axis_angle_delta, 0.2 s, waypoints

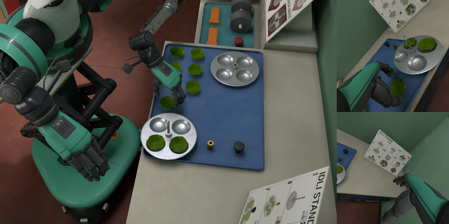R 447 -395 319, 0 0 -100, 99 -10 0, 96, tips 15 -12 123, 21 106 124, 4 106 125, -13 107 122, -28 104 102. L 443 31 57, 0 -1 -100, -99 11 0, 64, tips 15 -7 124, 24 -86 126, 7 -86 125, -10 -41 66, -22 -39 59. Base. Camera 827 -714 1073, -28 54 -79, 90 44 -1

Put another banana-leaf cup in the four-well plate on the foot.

right position: 0.0 0.0 0.0
left position: -0.1 0.2 -0.6; gripper: 6.4; thumb: 0.0 0.0 0.0; index: 0.0 0.0 0.0; middle: 0.0 0.1 0.0; ring: 0.0 0.0 0.0; little: 0.0 0.0 0.0
base: 0.0 0.0 0.0
